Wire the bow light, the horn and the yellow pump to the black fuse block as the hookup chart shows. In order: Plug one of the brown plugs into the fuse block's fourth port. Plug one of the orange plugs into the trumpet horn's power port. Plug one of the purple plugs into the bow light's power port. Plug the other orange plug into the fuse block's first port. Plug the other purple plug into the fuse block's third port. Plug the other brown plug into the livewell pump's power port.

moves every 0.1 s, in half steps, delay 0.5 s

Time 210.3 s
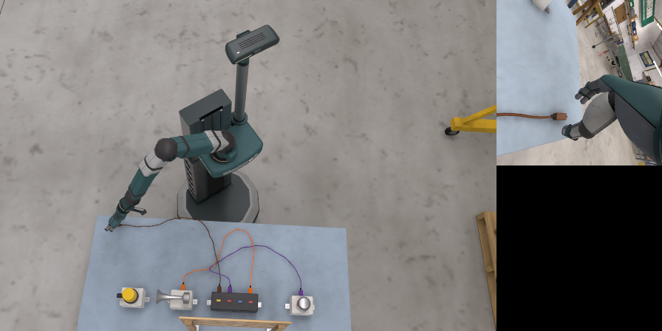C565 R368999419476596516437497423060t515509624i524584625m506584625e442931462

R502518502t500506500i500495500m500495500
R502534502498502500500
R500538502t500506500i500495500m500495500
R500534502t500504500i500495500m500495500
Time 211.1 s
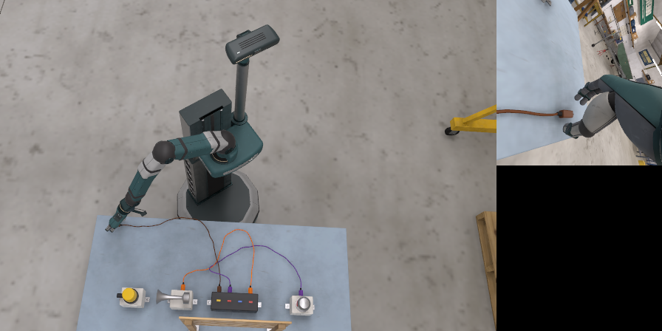C565 R368999420476596515436496423051t515514624i524579626m506579625e439935461

R502502500t500504500i500495500m500495500
Rt500504500i500494500m500495500
Rt500504500i500494500m500495500
Rt500504500i500494500m500495500
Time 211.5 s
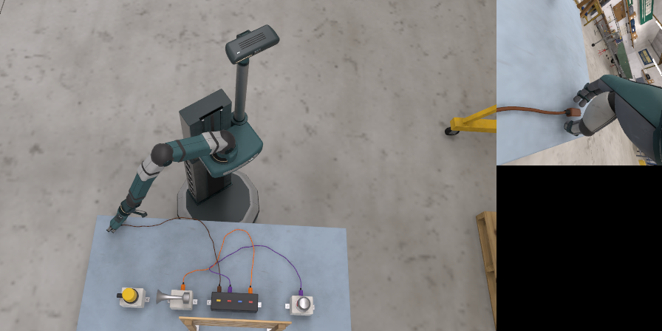C565 R368999420475596515436496423040t515519624i524573626m506573625e437938460

Rt500504500i500494500m500495500
Rt500504500i500494500m500495500
R500502502t500504500i500493500m500494500
Rt500505500i500493499m500494499
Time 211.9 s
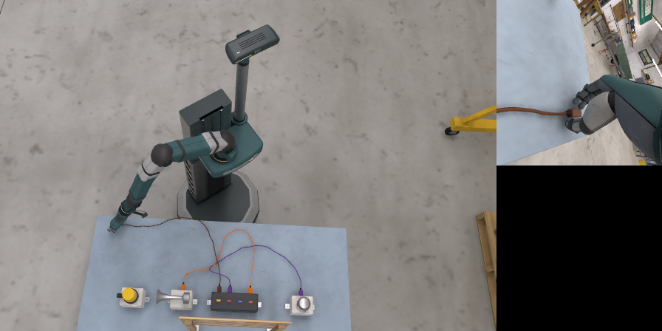C565 R368999420475596515436496423029t515523624i524567626m506567625e437938460

Rt500499500i500492499m500500499
Ri500493499
Ri500495500
Rt500505499i499499499m500499499
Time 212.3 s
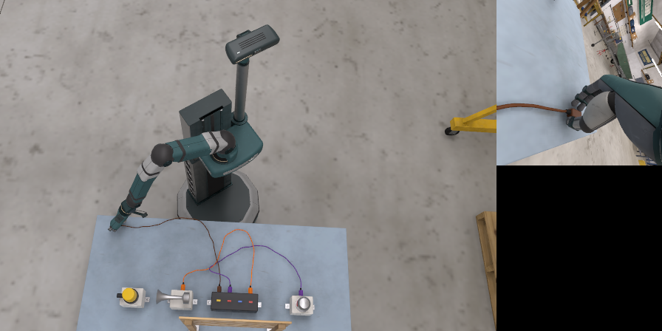C565 R368999420475596515436495423020t516527624i524561626m506562626e437938460

Rt501512497i499497498m500495498
Rt501518495i498494496m500492497
Rt502518495i498491496m500492497
hold
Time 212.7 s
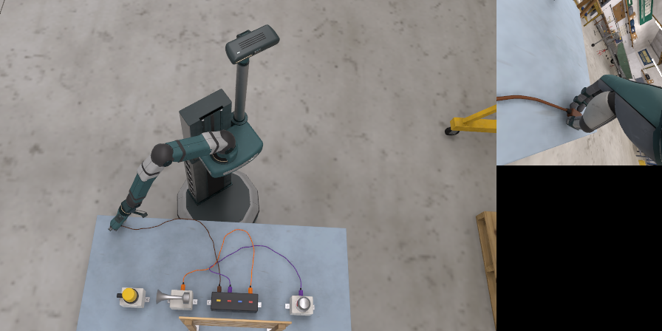C565 R368999420475596515436495423017t515526625i524554626m506561625e437938460

Rt501511498i498493498m499496499
hold
Rt501513496i498492497m499495498
R498494500t501515496m500494498
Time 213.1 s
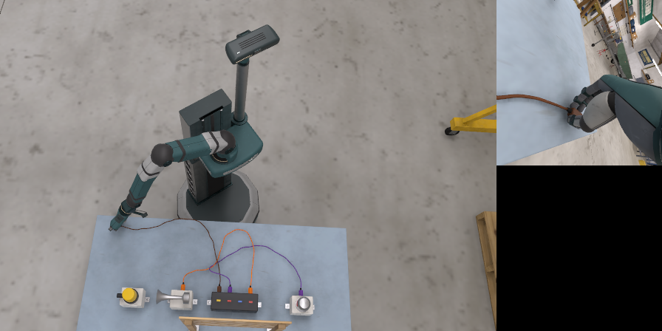C565 R368999420475596515436496423012t515530624i524555625m507559624e437938460

R500488500t501517495i498491496m500493497
R502476500500498502500t501511497i499493497m500496498
R503468496502496502500i499493498
R507466489506492501500m500496498
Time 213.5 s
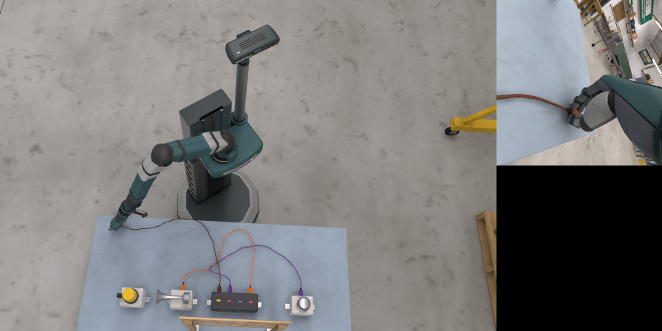C565 R368999420475596515436496423012t515529624i523555625m506559624e437938460

R510470485508488501500t500511497
R517478478510482503500
R522488471515476504500
R526496466517472506500
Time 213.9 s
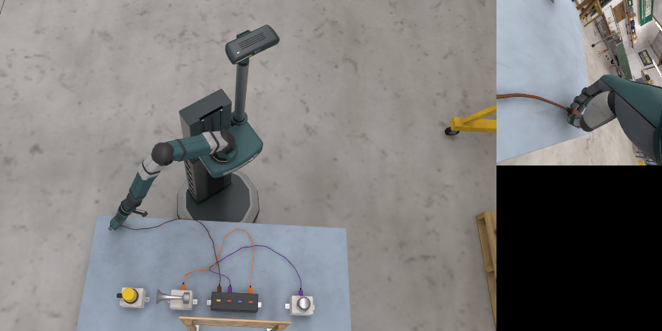C565 R369999420475595516437496422012t515530624i524555625m506559624e439935461

R528502464517470506500
R529504462517468506500
R527504462517468506500
R528502464517468506500
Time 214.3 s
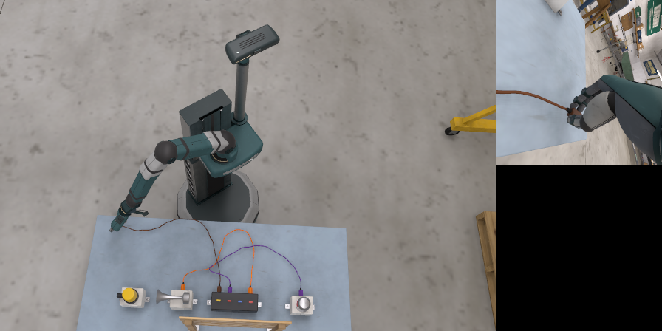C565 R372999415470593520448501415012t515530624i524555626m506559624e442932460

R528502464515468508500
R528502464515468508500
R528502464515468506500
R526502464515468506500
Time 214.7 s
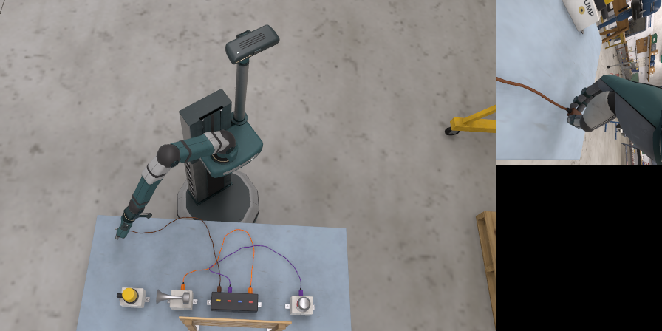C565 R377999408461589524469511406012t515530624i524555626m506559624e445932455

R526502464515468506500
R524502465515468506500
R524502467515468508500
R524500465515468508500
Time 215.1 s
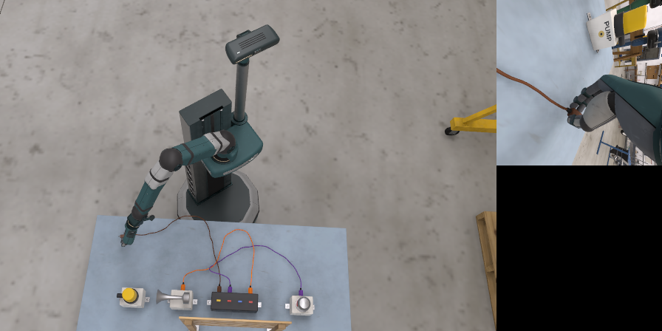C565 R382999400450583524491522403012t515530624i524555626m506559624e448933451

R524500465515468506500
R524502465513468508500
R522500465513468508500t501512497m499495498
R522500465513468508500t501511497i499494497
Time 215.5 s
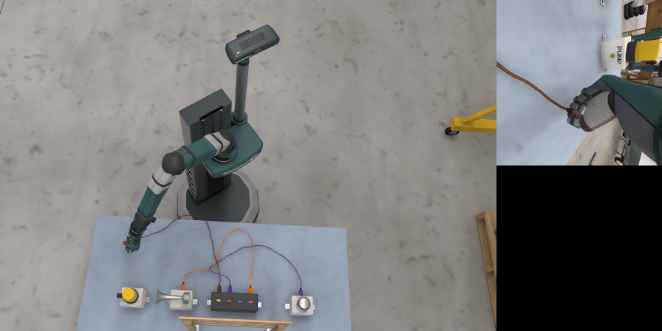C565 R387999393440578520512533407012t515530624i524555626m506559624e451934447

R522500465513468508500
R519500463513468508500t501513496i498493497m500494498
R519500463513468508500t501511497i498494498m500495498
R519498463513468508500t501512497
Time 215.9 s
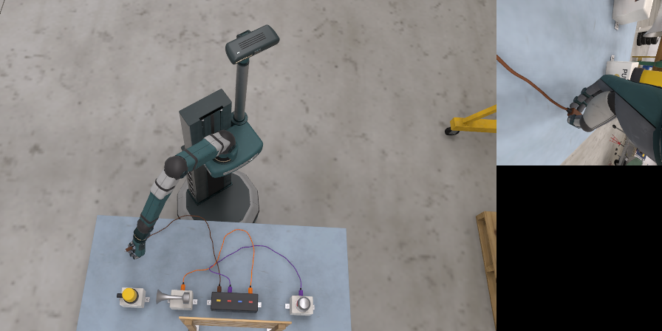C565 R391999385432572513531545416012t515530624i524555626m506559624e453935443

R519498463513466508500t501514496i498492497m500494497
R519498463513466508500t500512497m500495498
R519498461513468508500t500513496m500494497
R517498461511470507500t500515495i499491496m500493497
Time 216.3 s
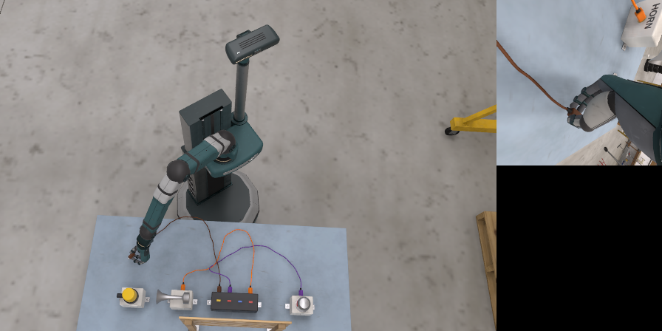C565 R395999377426567503547555431012t515530624i524555625m506559625e456937440

R515500460511470507500t501516495
R511502458509474507500
R507504461507480505500i498492497m499493497
R505504465504486503500
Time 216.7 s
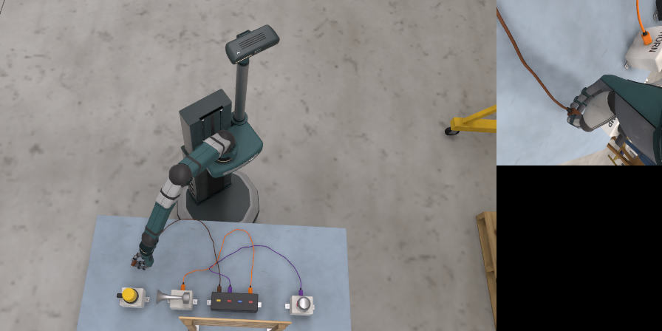C565 R399999369423563490558564450012t515530624i523555625m506559624e458940436

R504506469502490502500t500511497i498495498m499495498
R501504478
R500504486
hold
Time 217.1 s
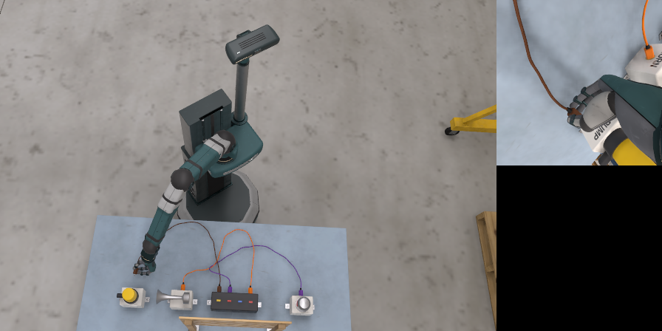C565 R401999360423560480563570466012t515530624i525554625m507559624e459944433

hold
hold
R501500492502494502500
R500500482504488503500
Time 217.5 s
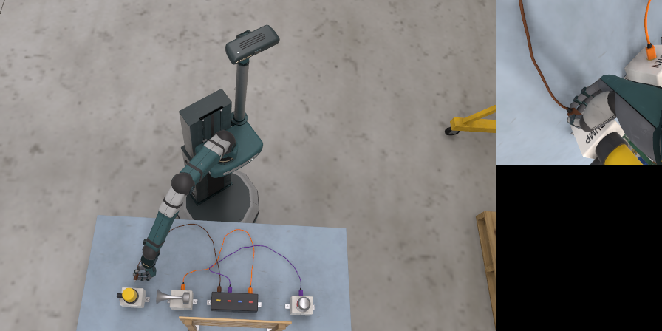C565 R401999354423560477564571470012t515530624i524555625m506559624e460948431

R499500478
R499500478500496502500
R500500482
R500498486500498500500
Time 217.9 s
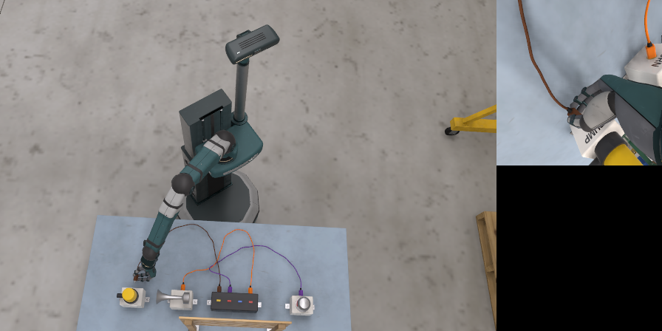C565 R401999354423560476564571471012t515530624i524555625m506559624e460949430

R500498488
R499500490
R499500492
R499500494
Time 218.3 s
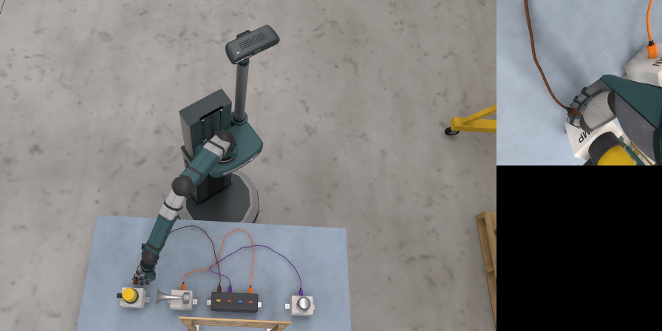C565 R401999349424559473565572475012t515530624i524555625m506559624e460952429

R499500494
R499500496t500513496i498493497m500494497
Rt499515495i498492497m500493497
Rt499516495i498491497
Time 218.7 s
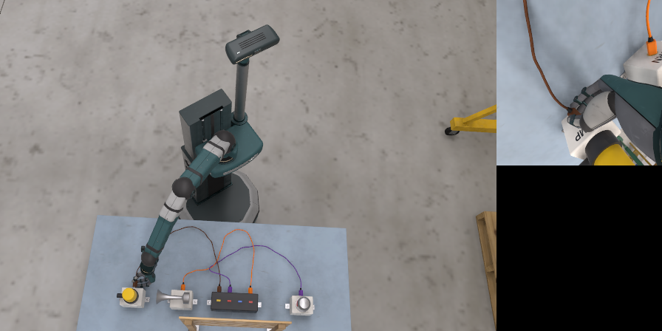C565 R401999347424559473565572475012t516530624i524555625m506559624e460954428

Rt500520493i498489496m499491496
R500498498t501531487i496484493m499486493
R500496498t502534485i496482492m499485492
Rt502535484i496481491m499484491
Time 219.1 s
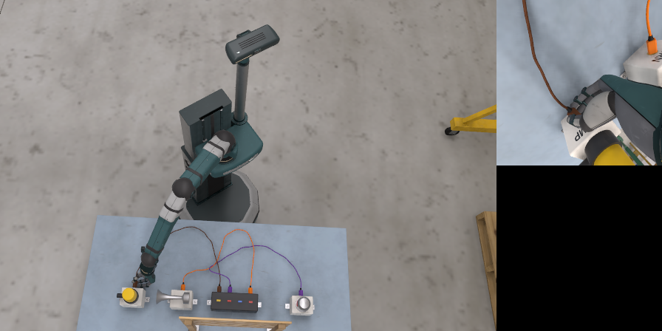C565 R401999347424559473565572475012t516530624i524555625m506558624e460955428

R497496496
Rt503535484i494483492
Ri496481492
R497492490
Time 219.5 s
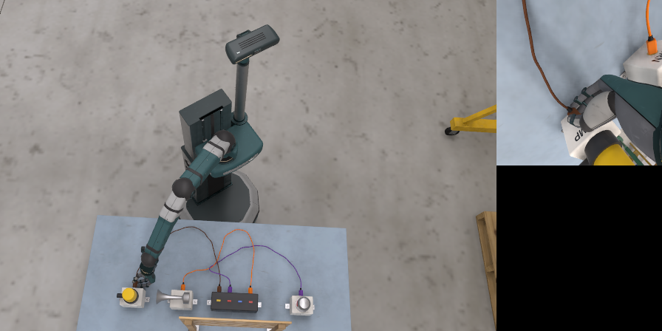C565 R401999347424559473565572475010t515531624i523555625m506558624e460954428

R496492486
R494490483t502534484i498478489
R493490479
R493490477t504535483i498479490m505485493
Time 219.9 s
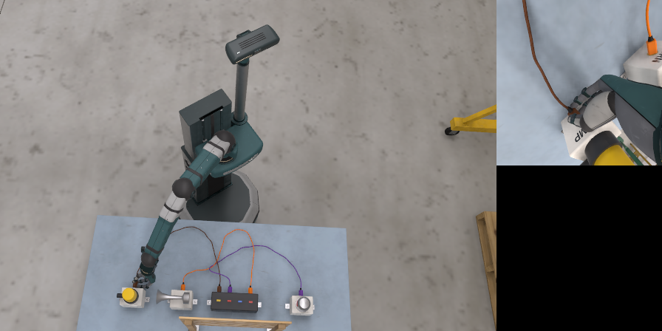C565 R401999347424560473565572476010t515531624i523555625m501557624e460955428

R491490475
R490492473
R493496475i494481491m497484492
R495496476
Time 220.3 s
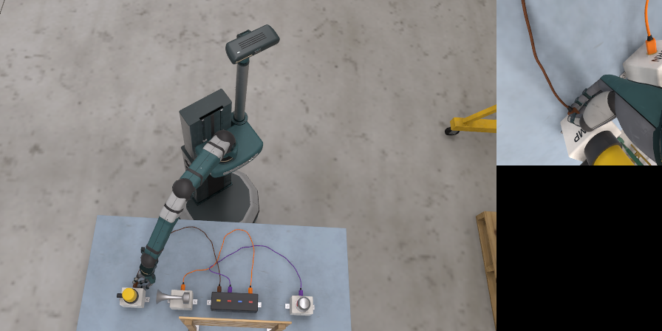C565 R401999346425560474566572476010t516531624i522555626m501557623e460956427

R494496473
R499502496500500500500
hold
hold
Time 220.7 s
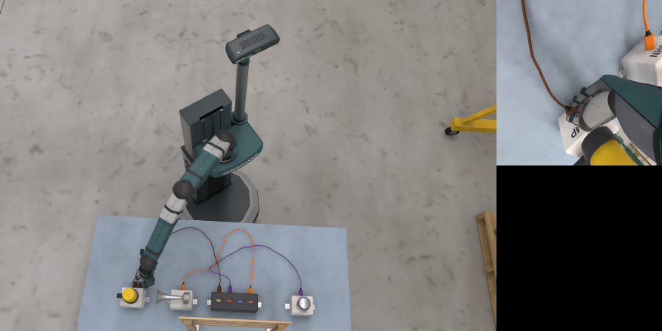C565 R400999344425560474566572476010t519531624i525555626m509558624e460958427

hold
hold
R499500492
R499500494
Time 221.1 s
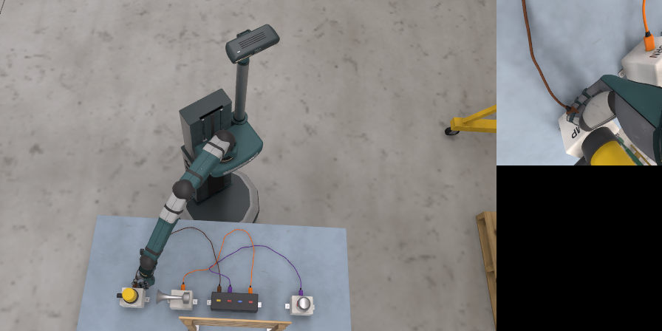C565 R401999344425561474566572477010t519531624i521555626m506558624e460958427

R498500500
R499500506
hold
hold
R499500504t502532486m500486493
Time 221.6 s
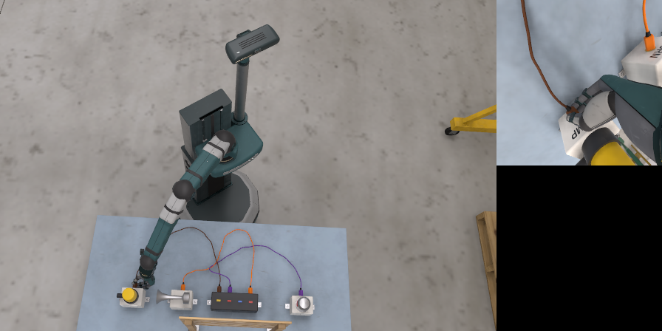C565 R401999344425561474566572476010t518531624i521556626m506558624e460958427

Rt501515495i500491497m500493497
R501498506t500499500i500501500m499500500
Rt500498500i499503500m499503500
R503498508t500496500i499504500m499504500
R505496507t500489500i500514500m500513500
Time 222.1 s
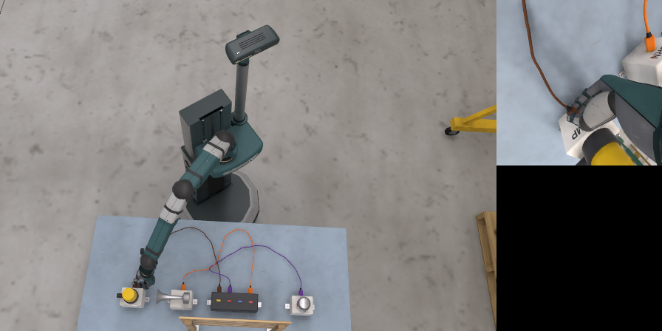C565 R401999344425560474565572476010t518531624i521556626m506558624e460957427

R511490511t499476499i501525499m500524500
R516484516500498500500t498477500i501522500m501524500
R522476525t498485500i502519499m501517500
R523470533500500500500
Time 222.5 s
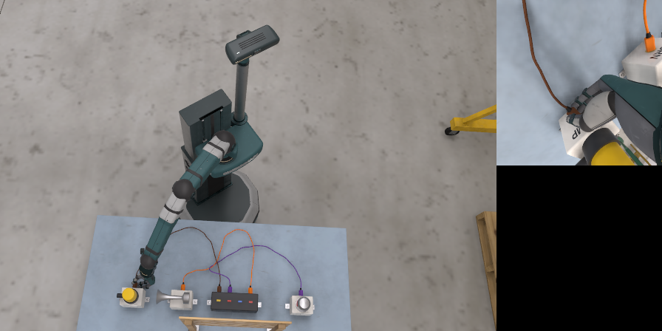C565 R401999345425560474565572476016t517529624i521558626m506561625e460956427

R523466537498504498500t500499500
R523464539498508498500i501502500
R524458541496512497500i501500500
R524454543491516495500
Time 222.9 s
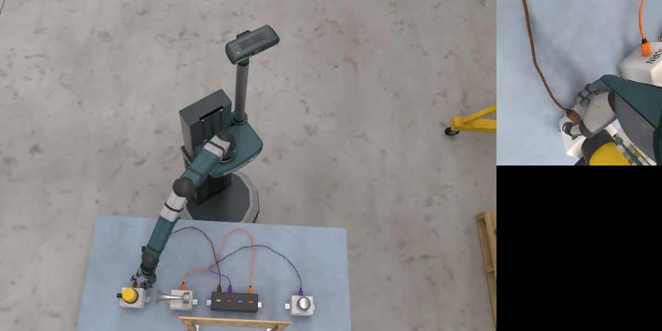C565 R403999348425560473566572477062t516507624i522582626m506585625e462949429

R526450545489522495500
R526448547487524494500
R526446545487526492500
R526448543487526492500
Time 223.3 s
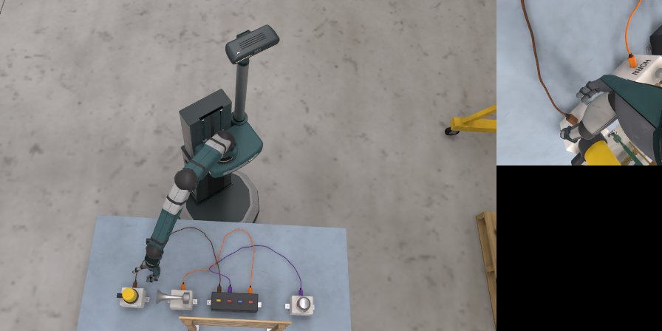C565 R409999356424560475565571473070t515504624i523590625m506589625e465936435

R521456538487522492500
R516464530489518493500
R511476519493512495500
R506486511497508496500
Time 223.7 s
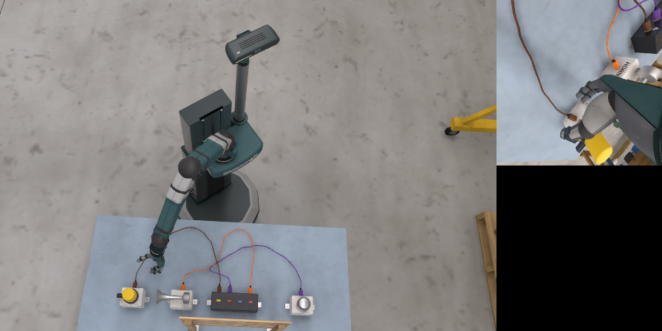C565 R414999366423561481562565456070t515504624i524589625m506589625e470922444

R503494506
hold
hold
hold
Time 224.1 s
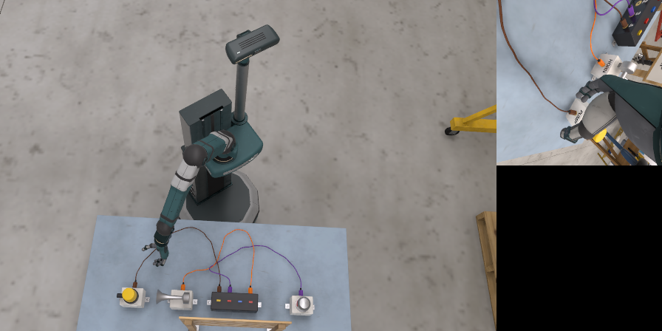C565 R419999374424564488557557441070t515504624i524589625m506589625e474914451

hold
hold
hold
hold
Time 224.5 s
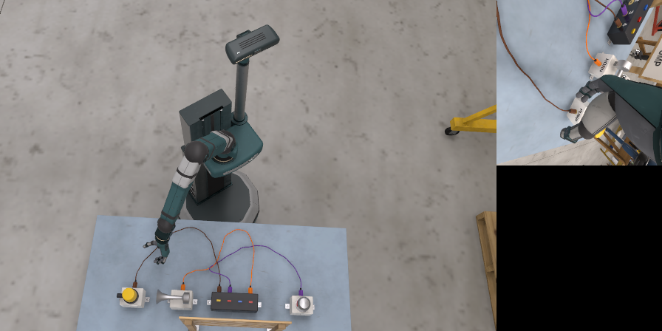C565 R420999375424564489557556440070t515504624i524589625m506589625e475913452

hold
hold
hold
hold
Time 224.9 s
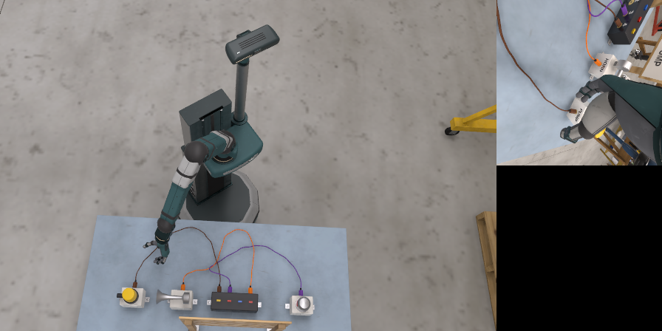C565 R420999375424564489557556440070t515504624i524589625m506589625e475913452

hold
hold
hold
hold
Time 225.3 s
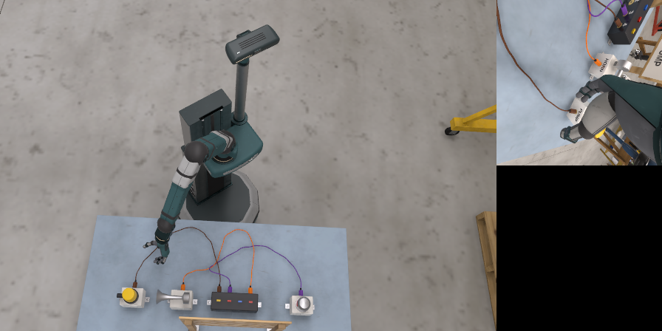C565 R420999375424564489557556440070t515504624i524589625m506589625e475913452

done
